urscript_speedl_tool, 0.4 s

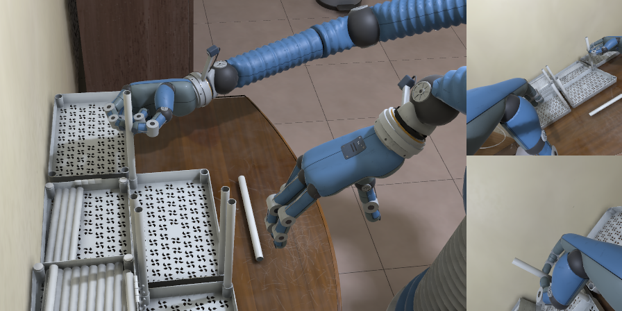R -204 1103 1314, -28 3 -96, -95 9 28, 0, tips 30 55 175, 33 90 178, 11 72 102, -19 69 90. L 205 985 944, 0 100 0, 99 0 15, 154, tips 27 17 196, 37 -167 198, 7 -168 200, -22 -169 194. Camera 1978, 2 67 75, 100 -4 0

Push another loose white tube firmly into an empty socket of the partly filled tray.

speedl(in_tool([-0.002, -0.017, -0.023, 0.00, 0.14, -0.10]), a=5) # right
rq_move(255) # right
set_thumb([0.000, 0.000, 0.000]) # right
set_index([0.000, 0.000, 0.000]) # right
set_middle([0.000, 0.000, 0.000]) # right
set_ring([0.000, 0.000, 0.000]) # right
speedl(in_tool([0.000, 0.000, 0.000, 0.00, 0.00, 0.00]), a=5) # left
rq_move(0) # left
set_thumb([0.000, 0.000, 0.000]) # left
set_index([0.000, 0.000, 0.000]) # left
set_middle([0.000, 0.000, 0.000]) # left
set_ring([0.000, 0.000, 0.000]) # left
